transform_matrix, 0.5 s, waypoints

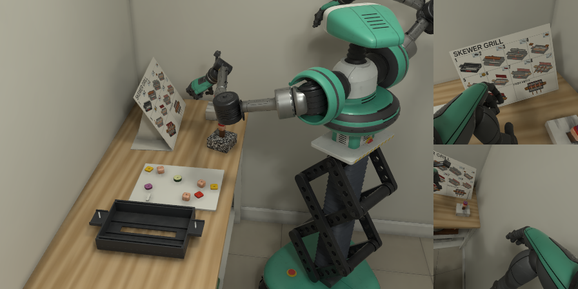R 331 -239 476, 0 0 -100, 100 0 0, 96, tips 15 -12 123, 21 106 124, 4 106 125, -13 107 122, -28 104 102. L 632 215 194, 27 -28 -92, -64 -77 5, 26, tips 17 -19 106, 16 -75 107, 6 -43 74, -10 -40 66, -22 -39 59. Base. Camera -817 1378 1182, 63 -54 -56, -66 -75 -1
right matrix: -0.001 1.000 0.000 0.331 1.000 0.001 0.005 -0.239 0.005 0.000 -1.000 0.476; gripper: 0.096; thumb: 0.015 -0.012 0.123; index: 0.021 0.106 0.124; middle: 0.004 0.106 0.125; ring: -0.013 0.107 0.122; little: -0.028 0.104 0.102
left matrix: 0.723 -0.636 0.271 0.632 -0.571 -0.770 -0.284 0.215 0.390 0.051 -0.920 0.194; gripper: 0.026; thumb: 0.017 -0.019 0.106; index: 0.016 -0.075 0.107; middle: 0.006 -0.043 0.074; ring: -0.010 -0.040 0.066; little: -0.022 -0.039 0.059
base: 0.000 0.000 0.000

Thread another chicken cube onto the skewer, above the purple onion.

right matrix: -0.001 1.000 0.000 0.331 1.000 0.001 0.004 -0.239 0.004 0.000 -1.000 0.476
left matrix: 0.758 -0.574 0.310 0.561 -0.519 -0.818 -0.246 0.382 0.395 0.026 -0.918 0.154; little: -0.021 -0.039 0.060
